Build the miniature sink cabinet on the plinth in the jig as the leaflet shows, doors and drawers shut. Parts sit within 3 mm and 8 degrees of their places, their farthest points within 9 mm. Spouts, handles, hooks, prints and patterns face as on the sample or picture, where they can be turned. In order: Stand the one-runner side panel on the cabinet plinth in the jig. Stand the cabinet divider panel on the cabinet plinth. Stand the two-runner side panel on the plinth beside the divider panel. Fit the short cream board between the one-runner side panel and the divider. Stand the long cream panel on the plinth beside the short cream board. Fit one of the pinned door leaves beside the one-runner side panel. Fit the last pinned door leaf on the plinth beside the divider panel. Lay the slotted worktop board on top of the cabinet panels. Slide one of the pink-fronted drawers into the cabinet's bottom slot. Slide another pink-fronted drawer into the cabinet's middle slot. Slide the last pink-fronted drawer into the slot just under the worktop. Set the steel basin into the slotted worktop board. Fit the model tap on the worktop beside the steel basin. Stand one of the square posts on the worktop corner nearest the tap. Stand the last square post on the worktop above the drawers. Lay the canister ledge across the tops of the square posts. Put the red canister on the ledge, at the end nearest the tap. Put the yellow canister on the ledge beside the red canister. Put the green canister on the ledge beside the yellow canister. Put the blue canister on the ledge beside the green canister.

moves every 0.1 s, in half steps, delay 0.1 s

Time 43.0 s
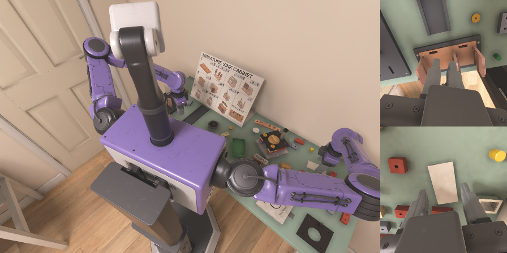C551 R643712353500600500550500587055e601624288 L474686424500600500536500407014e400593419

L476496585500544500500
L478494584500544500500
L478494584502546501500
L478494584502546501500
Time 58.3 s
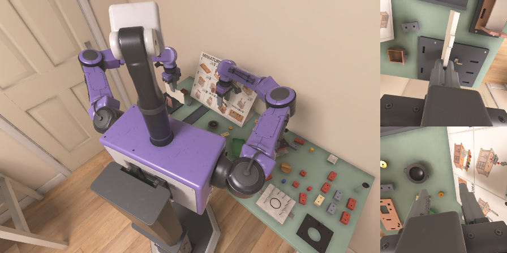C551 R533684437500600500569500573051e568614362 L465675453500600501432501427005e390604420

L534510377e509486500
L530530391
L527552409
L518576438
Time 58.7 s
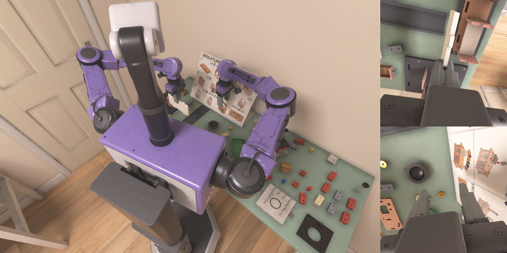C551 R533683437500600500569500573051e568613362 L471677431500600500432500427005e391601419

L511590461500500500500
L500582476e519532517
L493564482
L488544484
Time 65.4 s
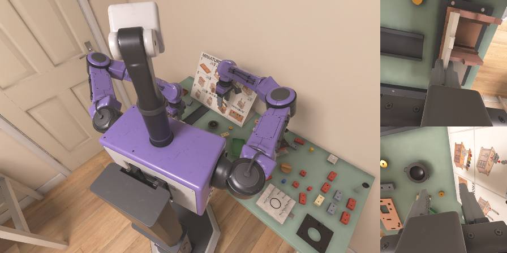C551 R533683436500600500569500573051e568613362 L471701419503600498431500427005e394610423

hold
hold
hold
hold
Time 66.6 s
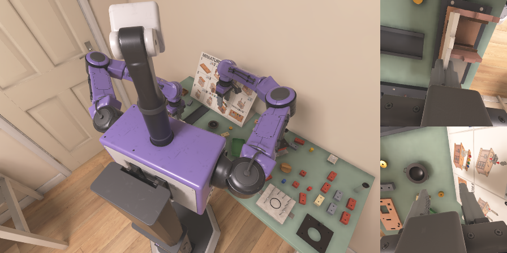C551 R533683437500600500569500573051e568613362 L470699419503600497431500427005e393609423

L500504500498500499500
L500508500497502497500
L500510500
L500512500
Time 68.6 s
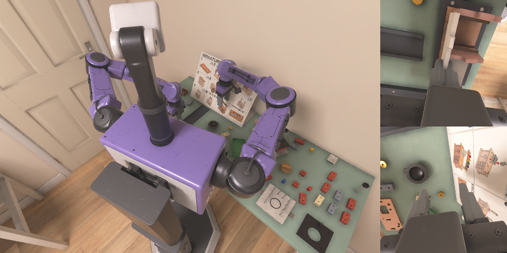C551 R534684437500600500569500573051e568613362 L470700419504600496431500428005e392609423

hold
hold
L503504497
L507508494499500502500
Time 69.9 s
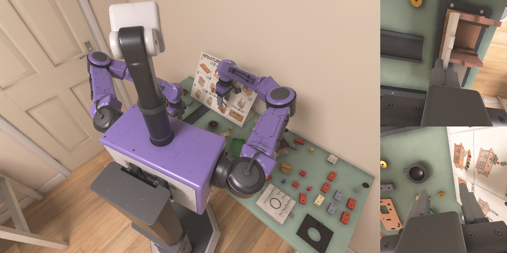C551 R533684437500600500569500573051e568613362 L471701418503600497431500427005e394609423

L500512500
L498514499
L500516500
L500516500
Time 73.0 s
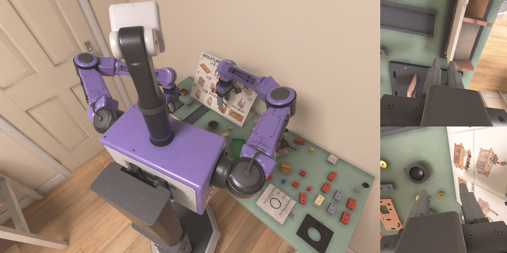C551 R533684437500600500569500573051e568613362 L463688433503600497431500427014e384607418

L441498605504502502503
L441498605504502502500
L441496605
L440498607503500503500
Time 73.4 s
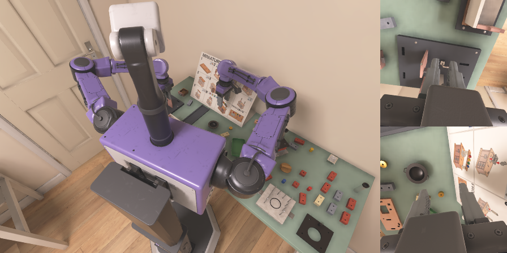C551 R533684437500600500569500573051e568613362 L452687452502600498430500428017e379610416

L441498605
L442498601503500503500
L448500593e516510514
L459510574504500502500
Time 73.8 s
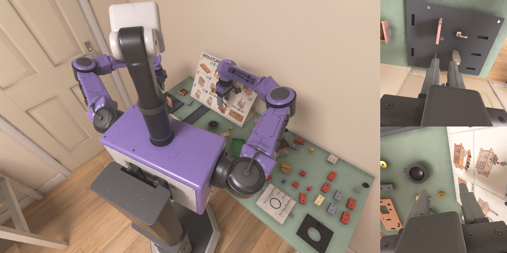C551 R533684437500600500569500573051e568613362 L441687471501600499431499428017e381611417

L470524553
L485532530
L494532513
L500520504
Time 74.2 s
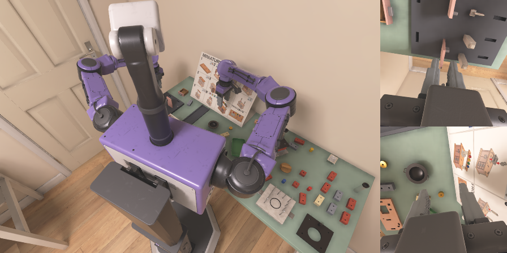C551 R533684437500600500569500573051e568613362 L436691481500600499431500428017e383613419

hold
hold
L501500498
hold
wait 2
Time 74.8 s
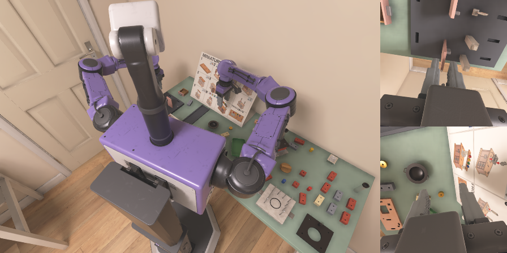C551 R533684437500600500569500573051e568613362 L436693481500600500431500428017e384614420

L500512500
L498526499500498500500
L498536499
L500536500
L500524500
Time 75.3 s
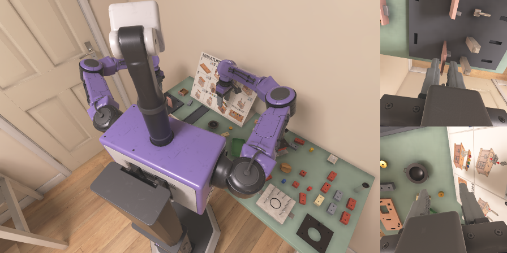C551 R533684437500600500569500573051e568613362 L436697481500600500431500427017e385615420

L500510500
hold
L500498500500500500483
hold
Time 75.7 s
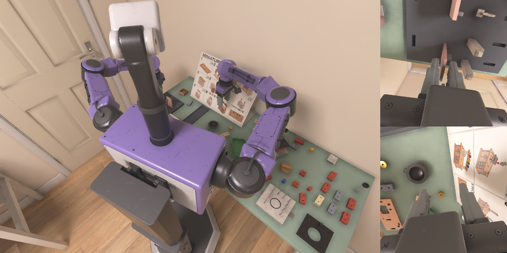C551 R533684437500600500569500573051e568613362 L436700481500600500431500427017e385616421

hold
hold
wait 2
L500488500
L501472498
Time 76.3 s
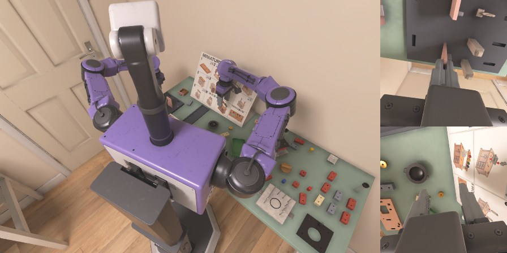C551 R533684437500600500569500573051e568613362 L436700481500600500431500427004e385616421

L501442494
L502418486e480480485
L506404466e469478476
L512404444
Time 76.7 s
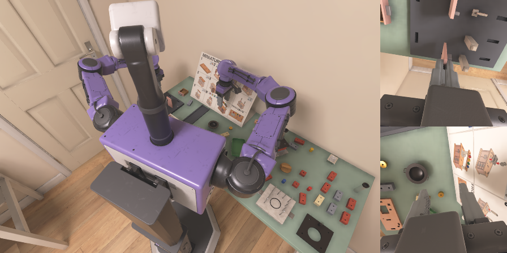C551 R533684437500600500569500573051e568613362 L436691480500600500431500427004e383613419

L516422420499500502500
L520442400
L521466387
L524480381
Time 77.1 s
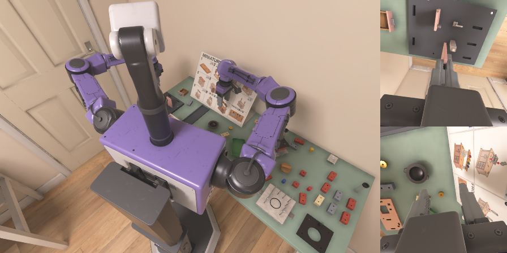C551 R533684437500600500569500573051e568613362 L439676467500600501431501427004e375610413

L523490377
L524494375
L524494375
L525498378e480520485
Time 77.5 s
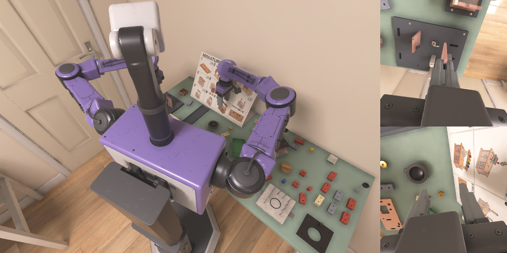C551 R533684437500600500569500573051e568613362 L443673445500600501431501427004e368612407

L524506380e487516490
L522522385
L519544401
L516566424
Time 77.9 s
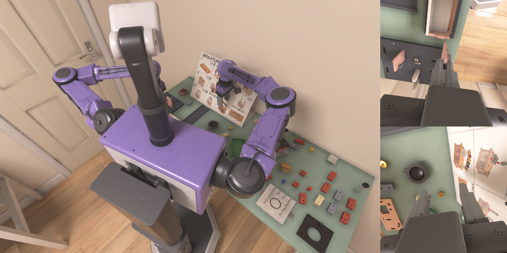C551 R533684437500600500569500573051e568613362 L447674423500600501431500427004e366614405

L512584453
L509590475
L508576492
L510556507
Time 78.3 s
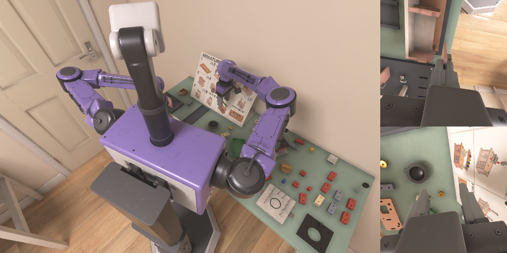C551 R533684437500600500569500573051e568613362 L450688413499600500431499427004e368615407

L515536515
L517524516
L512512512
hold
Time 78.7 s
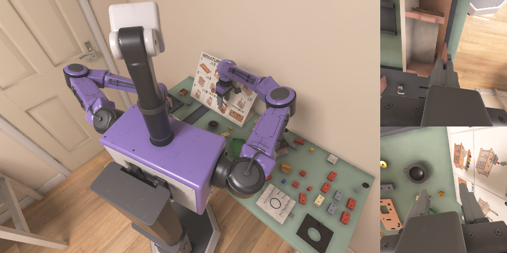C551 R533684437500600500569500573051e568613362 L452696415499600500431499427004e373614412

L502500501
hold
hold
hold
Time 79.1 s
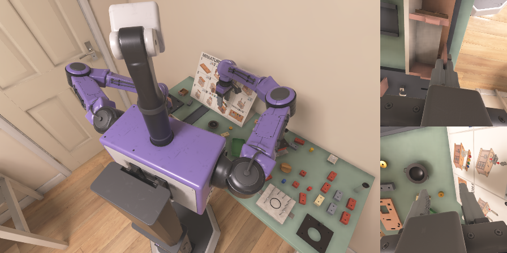C551 R533684437500600500569500573051e568613362 L453697415500600500431500427004e374614412

L503500503
L504502506
L506504507
L507506505
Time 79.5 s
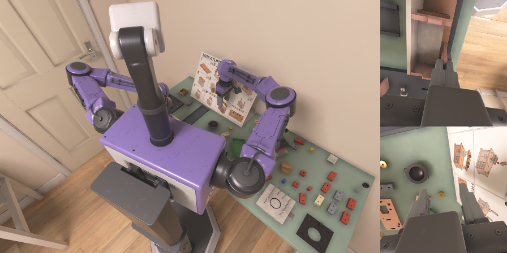C551 R533684437500600500569500573051e568613362 L453697416500600500431500427004e374613413

L505508504
L501510503
L500512500
L498510499
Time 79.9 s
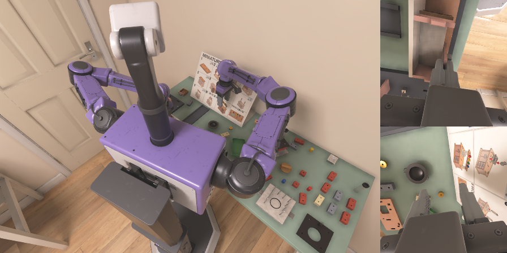C551 R534684437500600500569500573051e568613362 L454699417500600500431500427004e376613414

L500506500
L500502500
hold
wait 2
L500500500500500500510
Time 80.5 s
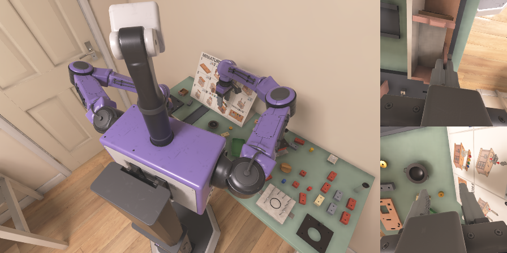C551 R533684437500600500569500573051e568613362 L454700417500600500431500427004e376613414

L500500500500500500509
hold
hold
L501498498
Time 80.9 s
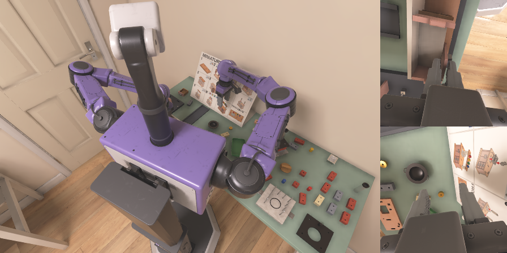C551 R533684437500600500569500573051e568613362 L454700417500600500431500427013e376614414

L501486498
L500472500
L499454506
L500446515
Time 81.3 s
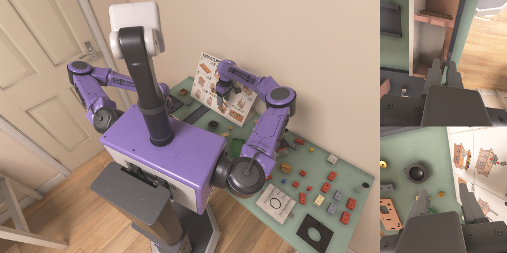C551 R534684437500600500569500573051e568613362 L454696417500600500431500427013e376613414

L498452539e489498491
L499468563e496500498
L498484593
L498492613
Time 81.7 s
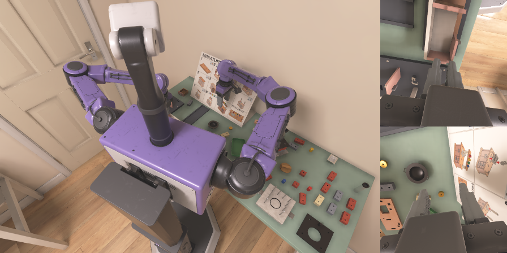C551 R533683437500600500569500573051e568613362 L454689425500600500431500427013e374612412

L498494624
L497494626503502499504
L499492622503502499500
L498494615
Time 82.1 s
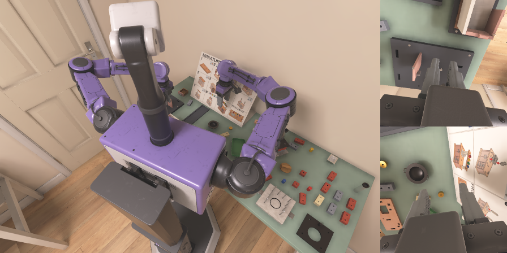C551 R534684437500600500569500573051e568613362 L453687447500600500431500428017e378610415

L498506593e537506525
L499520567
L499532537
L499534517
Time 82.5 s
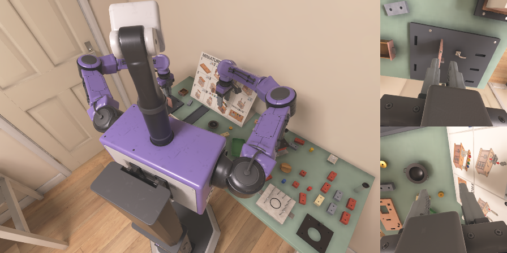C551 R534684437500600500569500573051e568613362 L453689463500600500431500428017e385610419

L500522504
L500510500
hold
hold
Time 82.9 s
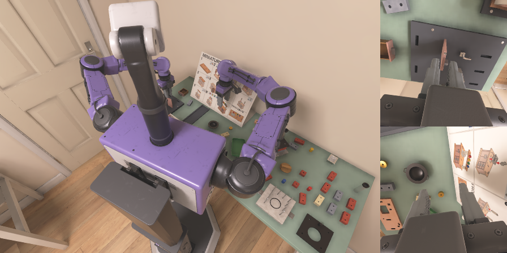C551 R533684437500600500569500573051e568613362 L453693465500600500431500428017e387611421

L500514500
L500526500500498500500
L500536500
L500536500
L500524500
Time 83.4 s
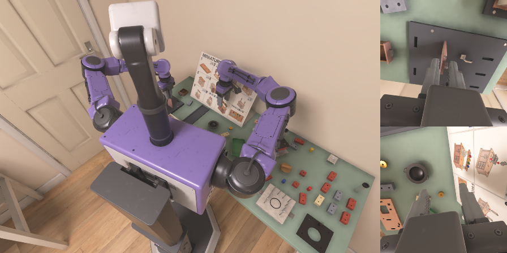C551 R533684437500600500569500573051e568613362 L453697465500600500431500427017e388612421

L500510500
hold
L500500500500500500483
hold
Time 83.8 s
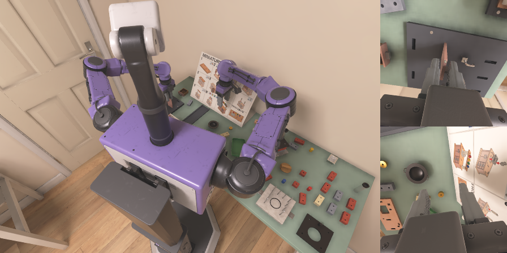C551 R533684437500600500569500573051e568613362 L453700465500600500431500427017e388613422

hold
hold
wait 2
L500486500
L501470498
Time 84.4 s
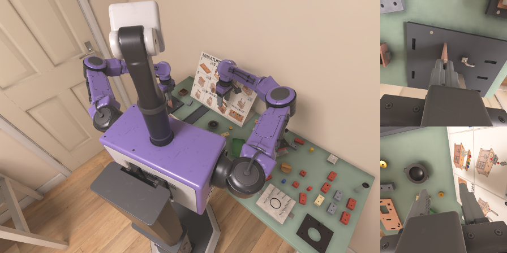C551 R533684437500600500569500573051e568613362 L453700465500600500431500427004e388613422

L501438494
L501414483e479474482
L503400464497500501500e477470479
L505404439497500503500e477474479
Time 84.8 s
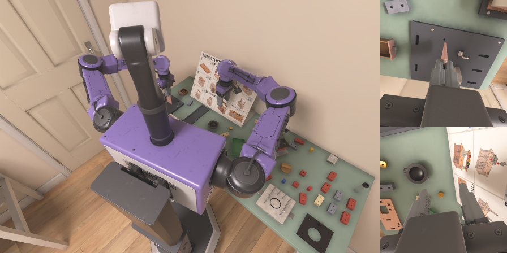C551 R534684437500600500569500573051e568613362 L453688463500600501431501427004e386610420

L507422414495500507500
L507444394493500506500
L508468381493500506500
L509482375493500506500
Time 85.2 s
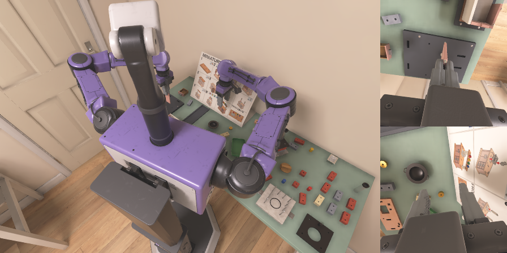C551 R533684437500600500569500573051e568613362 L455674447498600498431497427004e381605415

L511490371493500506500
L511496371493500506500e497488492
L509508375493500506500e505492498
L509524384493500506500
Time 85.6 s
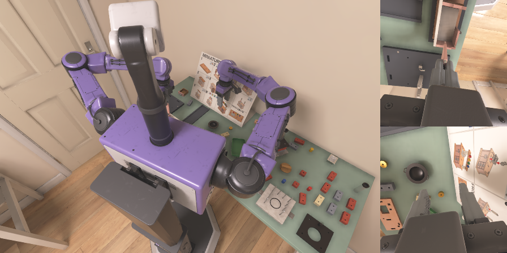C551 R533684437500600500569500573051e568613362 L456673424494600495432493427004e378602412

L508550403494500504500
L505574424494500504500
L503584453
L503582477498500499500
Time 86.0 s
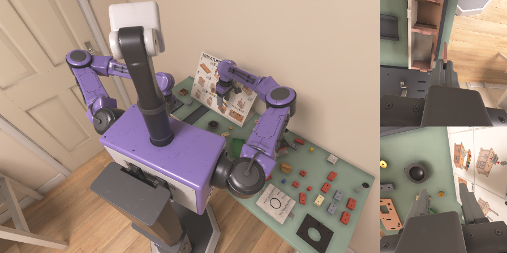C551 R533683437500600500569500573051e568613362 L458682407491599492432488428004e382602414

L508568497505500493500e507534518
L512554507510500487500e498532510
L512536512513500486500e492526503
L511522514512500488500
